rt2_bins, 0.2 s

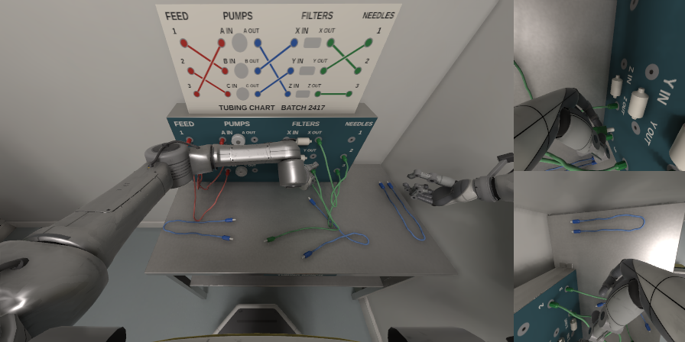R 508 -499 252, 64 74 -20, -1 -26 -97, 16, tips 16 28 122, 18 74 124, 7 47 80, -11 43 71. L 622 -234 189, 65 -76 -10, -1 -14 99, 1, tips 18 -38 122, 19 -63 124, 7 -48 68, -11 -47 60. Base. Head 0 46. Camera 135 -4 685, 69 0 -72, 0 -100 0

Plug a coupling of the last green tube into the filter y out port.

0 128 128 128 128 128 128 214 128 128 128 128 128 128 128 128 128 128 128 128 147 116 122 128 129 124 254 128 128 128 128 128 128 128 128 128 128 128 128 128 128 128 128 128
